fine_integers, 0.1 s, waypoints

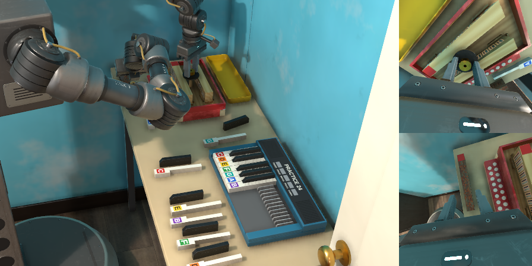R 416 151 130, 9 64 -76, 99 -14 0, 46. L 635 135 106, 0 0 -100, -87 -50 0, 36. Base. Camera -70 -1461 1223, 33 71 -62, 92 -40 4
41556,15100,13009,-19537,-16982,-7171,4578,63534,13513,10594,27146,-15776,3,3551,0,0,0

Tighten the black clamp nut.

41540,15040,13074,-19565,-16934,-7235,4578,63520,13531,10589,30871,-5764,19,3550,-2,0,-1
